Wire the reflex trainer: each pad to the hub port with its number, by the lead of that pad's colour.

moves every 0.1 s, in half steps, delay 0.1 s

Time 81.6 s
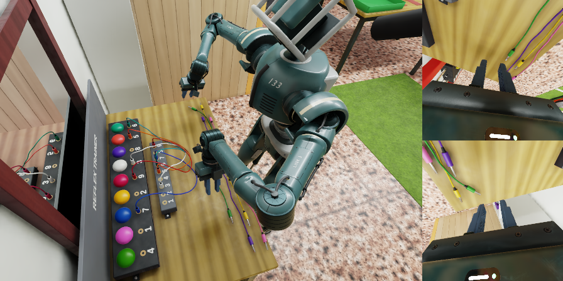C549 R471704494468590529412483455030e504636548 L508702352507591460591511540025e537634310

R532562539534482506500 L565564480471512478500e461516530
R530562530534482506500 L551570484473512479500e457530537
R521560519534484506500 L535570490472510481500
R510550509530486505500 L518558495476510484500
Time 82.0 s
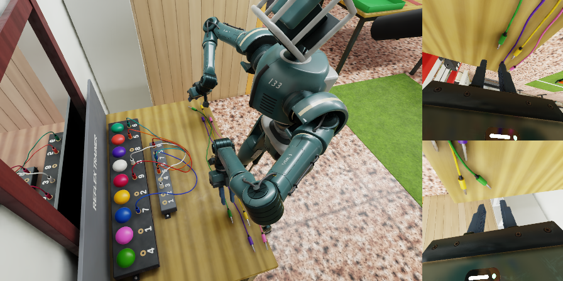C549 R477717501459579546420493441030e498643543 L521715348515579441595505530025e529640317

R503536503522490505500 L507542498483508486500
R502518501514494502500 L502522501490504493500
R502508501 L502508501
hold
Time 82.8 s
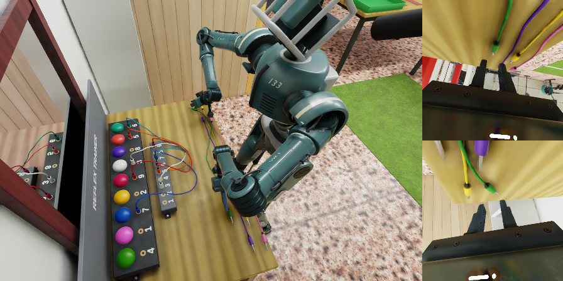C549 R478724502454571554424500435030e494649537 L522723348518571432597501526025e525646323

R500544500 L498544499
R500548500498498499500 L498550499500498500500
R500538500 L497538501500498500500
R500518500 L500520500
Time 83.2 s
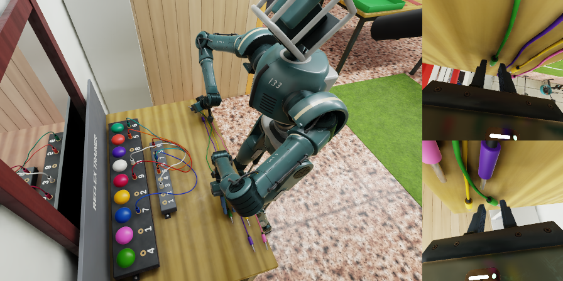C549 R478733502454571553425500434030e493652535 L522732348520570432596500527025e524651325

hold
hold
R500500500500500500470 L502498501502500501475
hold
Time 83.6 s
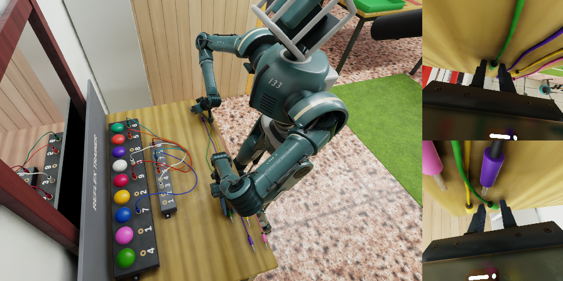C549 R478734502454571553425500434029e493653535 L522733348520571432596499528023e524651325

L500500500
hold
hold
hold
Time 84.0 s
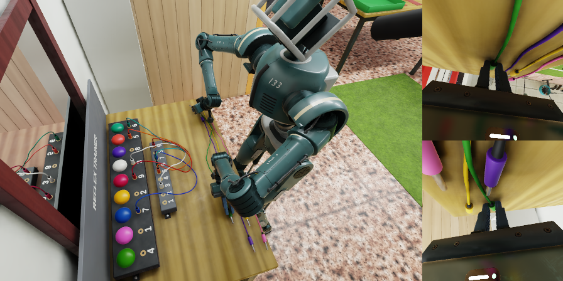C549 R478734502454571553425500434012e493653535 L522733348520571432596499528012e524651325

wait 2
R500490500 L498492499
R499476497 L498482499
R497454491496504501500 L496464499503498503500
R495436484489508501500 L493448496508496507500
R489424467480514502500 L484434491515494511500
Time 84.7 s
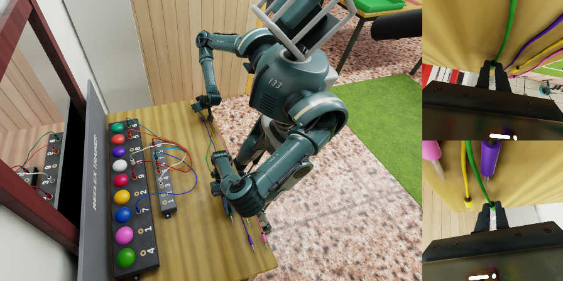C549 R478727501455572552424498436012e494649537 L521728348519572434596501528012e526647321

R481420452474520502500 L477428487519492514500
R478424437470522501500 L467428484522490515500
R476432428468522501500 L460432479524490516500
R476440421468522503500 L453438475524490518500
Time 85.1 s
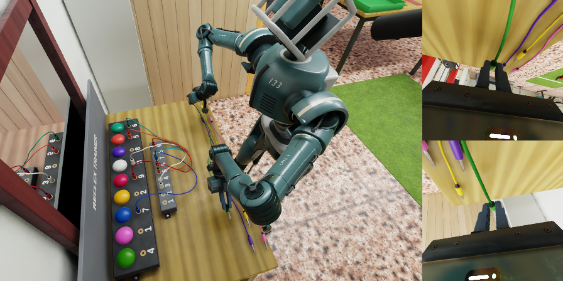C549 R474711490460581543415486449012e492643537 L516713345515583446594506535012e536634311

R475446419470522503500e464480466 L449444474524490518500
R474454415470520503500 L446450471524490518500
R473458410468522503500 L440454469524490518500
R473464410468522501500 L439458468524490518500
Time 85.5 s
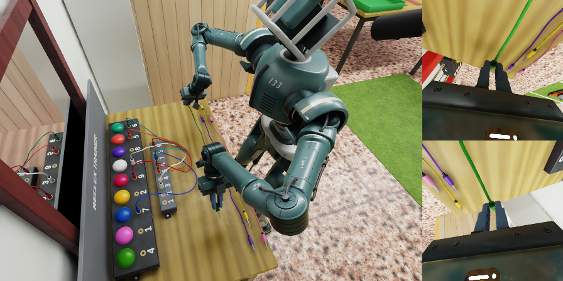C549 R468700472464589530409474467012e485640529 L505702339507593463590511543012e548628304

R471468410468522501500 L437462468524490518500
R470472407468522503500 L435468465524490518500e526488491
R469474405468522503500 L433470465524490518500
R469478405468520503500 L432474464524490518500
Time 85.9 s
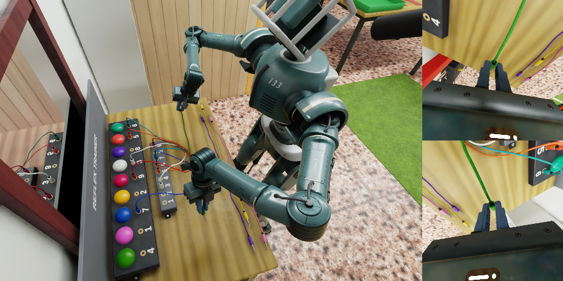C549 R463694456467593517406469487012e480640521 L494695333499597477585513550012e553626302

R471480405468520503500 L432478464524490518500
R471484403466522502500 L432482464524490518500
R471486403466522502500 L430484464524490518500
R471488403468522503500 L430486464524490518500
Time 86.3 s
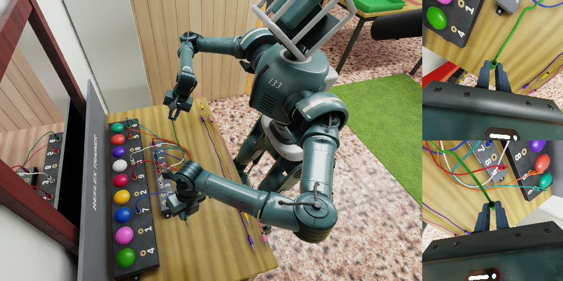C549 R456690433467594498406467512012e474643507 L478690325486599496579514560012e555627301

R469490403468522503500 L430490464524490518500
R470494401468522503500 L430496464524490518500
R472498401468522503500 L427500465524490518500
R474502402468522503500e495518442 L430506464523490520500
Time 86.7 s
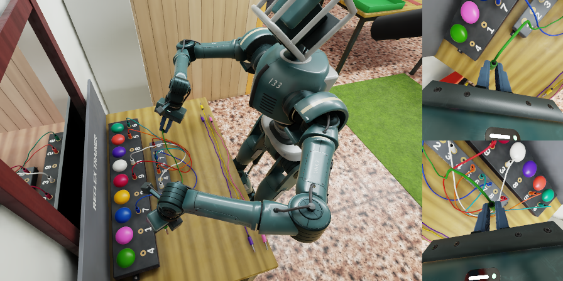C549 R450688412463591482411471534012e472647495 L463688317474596512573512568012e551631302

R474508402466522502500e499520443 L432516464523490520500
R476520402466522502500 L437532466524490518500
R480534408468522503500 L444546472524490518500
R491556426468522503500 L460562479524490518500
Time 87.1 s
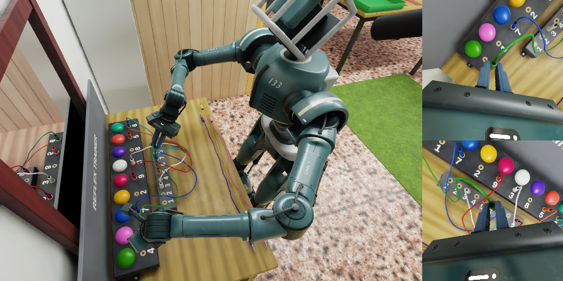C549 R444691392458585468418480554012e472652482 L449692310460588526567508574012e544638306

R503574449468522503500 L477570487524490518500
R512582474468520503500 L489570495522488517500
R517576493468520503500 L497562497522488517500
R514556502474516502500 L500544500517492514500
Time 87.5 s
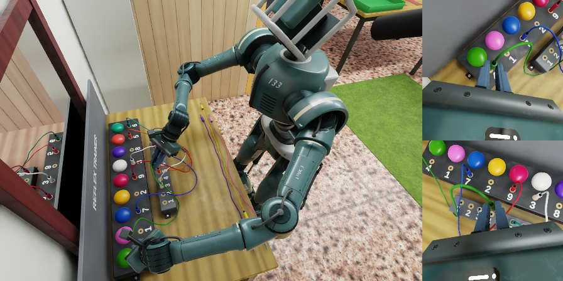C549 R445706383451576457428493569012e478666482 L444706308447577536560503580012e544650308

R510534503483512501500 L500528500512496508500
R503514503 L499512502507498504500
R501506503
hold
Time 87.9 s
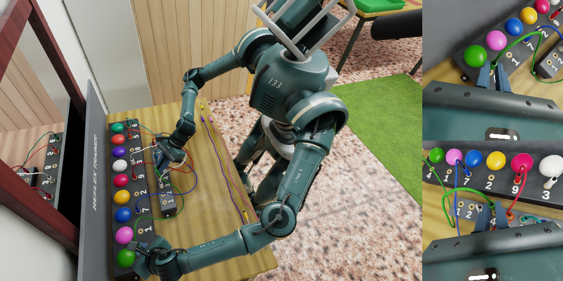C549 R447712383447571453433500574012e481671484 L444712308442571540557500582012e544653309

hold
hold
R502502501 L503502499
R504506499 L505504497
R504512499 L504510499
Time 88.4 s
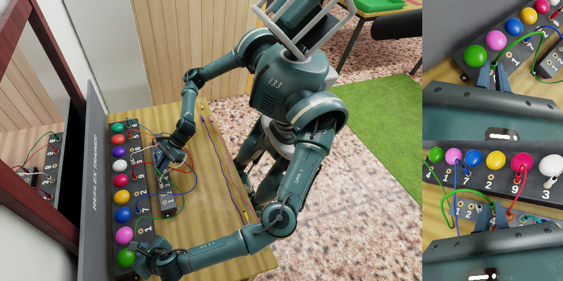C549 R447713383447571453433499574012e481672484 L445712307442571540557500582012e545653309

R504516499 L502514501
R502520501 L500516500
R500520500 L500516500
R500516500 L502514501
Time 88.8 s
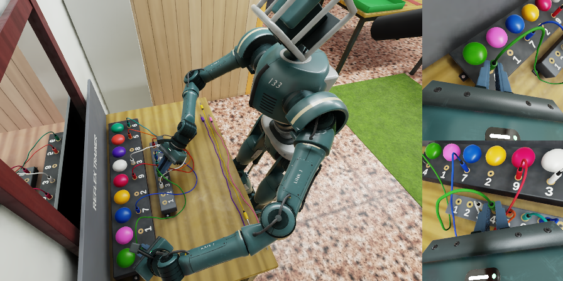C549 R448716383447571453433500574012e482673484 L445715307442571541557500582012e544655310

R500514500 L501512498
hold
hold
hold
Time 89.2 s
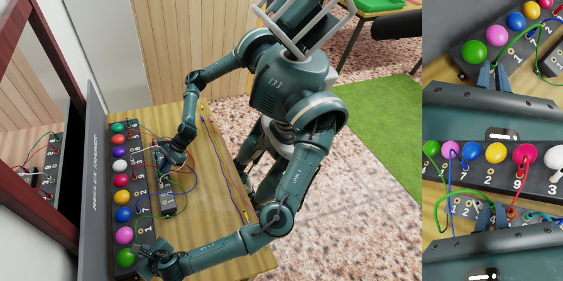C549 R448718383447571453433500574012e482674483 L445716308442570541557500582012e544656310

R499508502 L501502498
R499514502 L501506498
R501524503 L501508498
R503530505 L501510498
R503534505 L501512496
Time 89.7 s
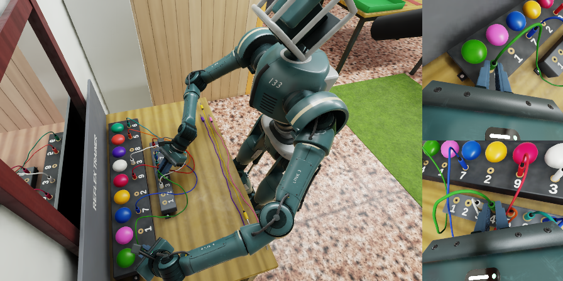C549 R448720383447570452433500574012e483675484 L445717308442570541557500582012e544656311

R503538505 L501512496
R503544505e501502496 L501514496
R503546505e497498495 L501514496
Re497496497
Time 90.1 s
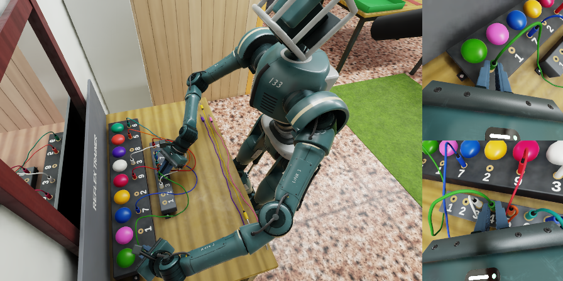C549 R448723383446568451433500574012e483675484 L445718308441570541557500582012e543657311

R503534505
hold
hold
R503538505e501502496 L503518497
R503540505e497498495 L504526495
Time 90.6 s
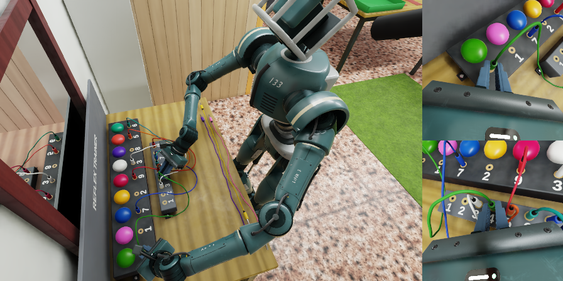C549 R448723383445568451433500574012e483675484 L445718308441570541557500582012e543657311

R503534505e497498495 L504532495
R503528503e499498496 L504538495
R501520503e499498496 L506538495
R500516500e497496495 L506542494
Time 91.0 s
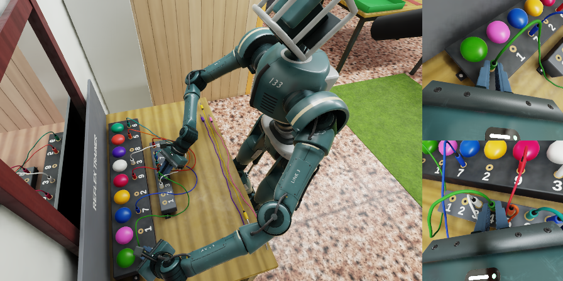C549 R448723383445568451433500574012e482674483 L445720307440569542557500582012e543659312

R500510500 L506544494
R500508500
R500506500
hold
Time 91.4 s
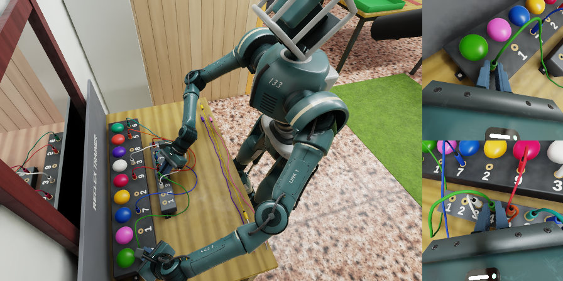C549 R448723383446569452433500574012e482673483 L445722307440568542557500582012e542660313

hold
R500504500 L506518495
R500502500 L503512497
R500500500 L503504499
R500498500 L501498498
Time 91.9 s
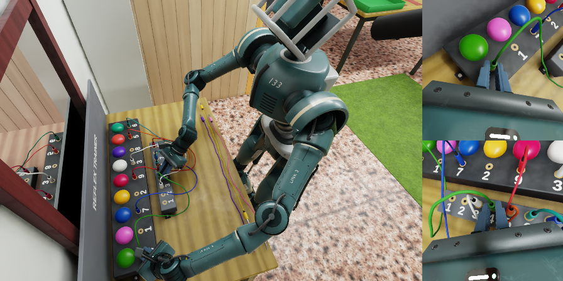C549 R448723383447570452433500574012e481673483 L445722307441569541557500582012e542659313

L501496498
hold
hold
L500498500500500500500
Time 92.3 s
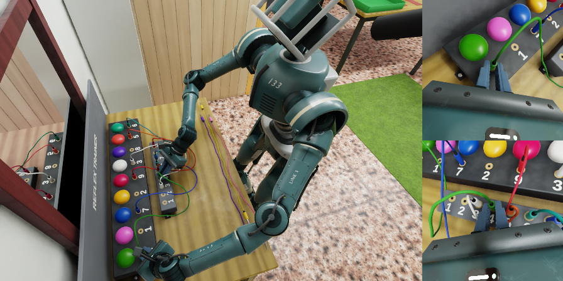C549 R448723383447571453433500574012e481673483 L445722307442570541557500582012e542659313

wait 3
R500498500500500500510 L500500500500500500510
R500498500500500500509 L500500500500500500509
hold
hold
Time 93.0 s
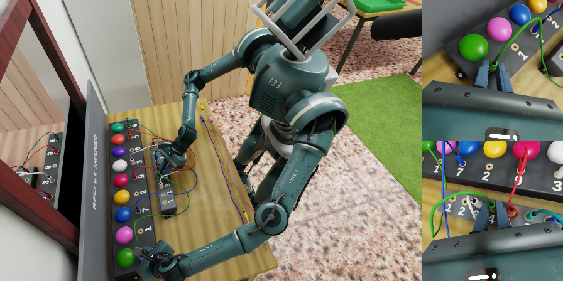C549 R448722383447570453433500574021e481672483 L445722307442570541557500582021e542659313

R501500503 L502498501
R505492506 L507490498
R510480514502500501500 L513478491496500499500
R518466522507496498500 L523464486493502496500
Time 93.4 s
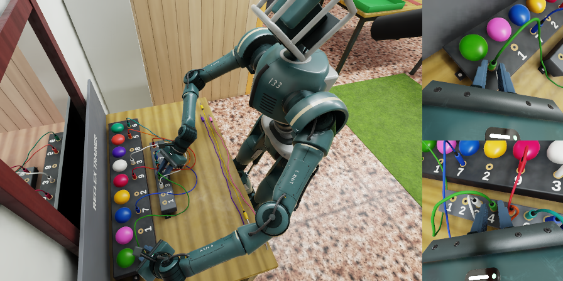C549 R448721384447571453433499574021e481672484 L446721307442571541557500582021e544657311

R525452533514492496500 L534450485488506492500
R533444544523486494500 L543442488481508486500
R536444553529482494500 L552442493478510483500
R535448561533480494500 L562446496476510482500
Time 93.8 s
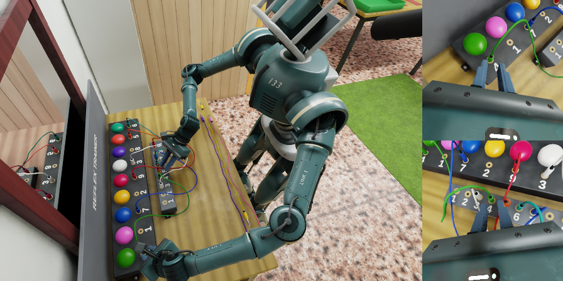C549 R454711391452577458428493569021e477664490 L453710304449579535561504579021e553647303

R534454567533480494504 L567452500474510482504
R534460573534482492500 L570458505472512481500
R533466577534482492500 L572464510475512480500
R533472577534480492500 L576470513475510480500
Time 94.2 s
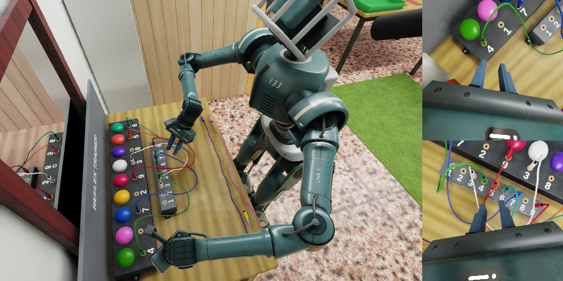C549 R461701405461588471419483556025e474654496 L467701305462590522567510573025e563638299

R532478579534480492500e495458530 L577476515474510482500
R531482581534480492500e497460530 L577480515474512482500
R531486583535482494500 L579486516475512480500
R530490585535482494500 L580490518475510480500
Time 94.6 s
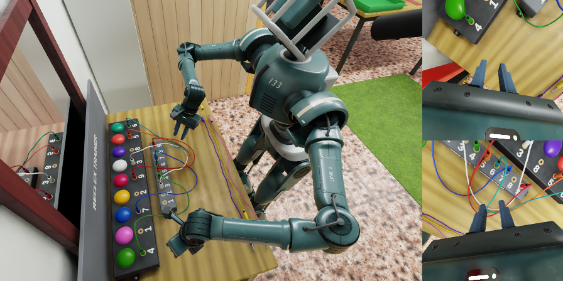C549 R468696422469594488411476539025e473646503 L484696308476597507574514566025e572634297

R530494585534482492500 L580494520475510480500
R530500585534480492500 L580498520475512480500
R530504585534480492500 L580504520475512480500
R530506585534482492500 L580508518475510480500
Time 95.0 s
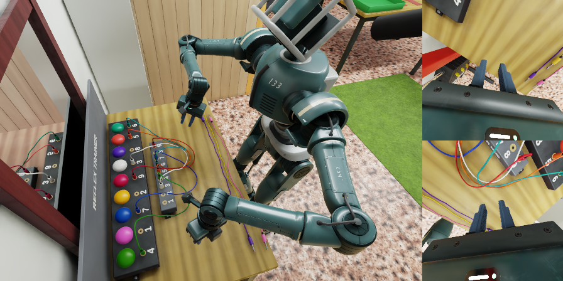C549 R474695439474596507406474520025e475642510 L500695312489599490581515557025e578633296

R529510582533482494500e506474527 L580512520474510482500
R529516582533482494500e504460520 L580518520474510482500
R528520580534482492500e503462518 L578524520475510480500
R528528578534482492500e502474513 L576528517475510480500
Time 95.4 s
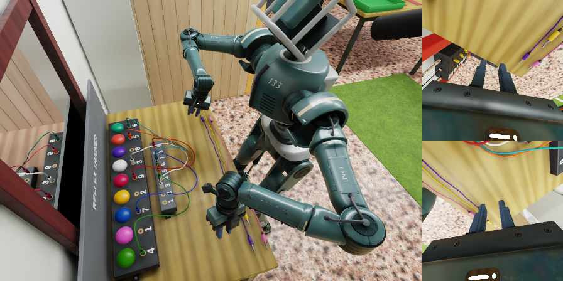C549 R481698456477594526403476501025e476636515 L517697316501596472587513548025e582634296

R525534575533482494500e500484506 L572534518475510480500
R526542573531482493500 L566544516474510482500
R524550566532482491500 L560552514474510482500
R523560560534480492500 L552560514475512480500e451526504
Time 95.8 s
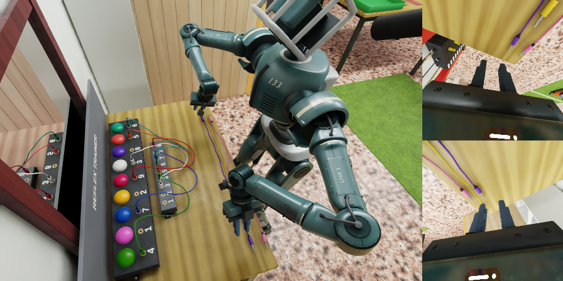C549 R486705472478587544403484483025e477636516 L532705319511588454592509539025e578637297

R519566546533480494500e487536467 L543566511475510480500
R511566531531482493500 L529564507474510482500
R505558516527484494500 L517556505478510483500
R504542508521488494500 L507540504483508486500
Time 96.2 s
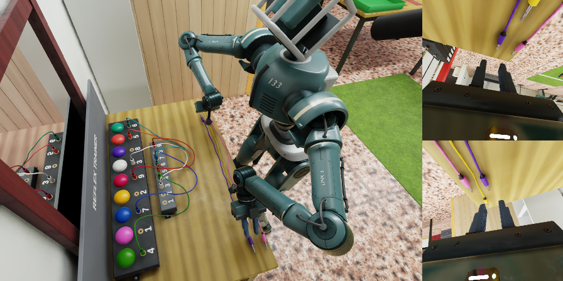C549 R490719481475575561406495467025e474645507 L540718321518576438595503531025e565645299

R501524503513492498500 L501524503488504492500
R502510501
hold
hold
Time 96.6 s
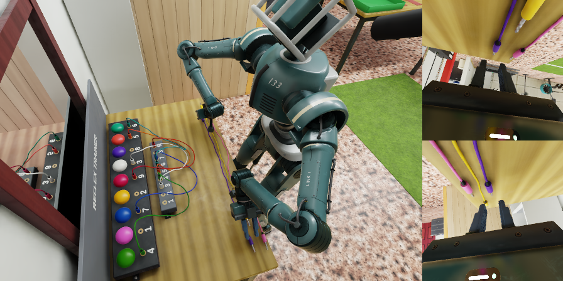C549 R490723482473571565408499462025e474648503 L540722322520570431596500528025e560649301

hold
R499520497501502498500 L500520500
R499540496501504498500 L502542501502498501500
R501550496501504498500 L502552501503496499500
